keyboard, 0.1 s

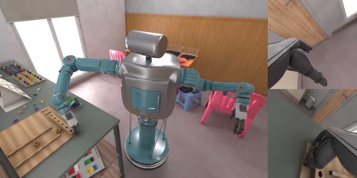R -367 672 542, 0 100 1, 64 1 -77, 17, tips 17 24 106, 17 69 108, 6 44 74. L 585 627 538, 0 100 0, 31 0 95, 96, tips 15 12 123, 21 -106 124, 4 -106 125. Base. Camera 676, -1 56 83, 100 1 0

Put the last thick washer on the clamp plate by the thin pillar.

-
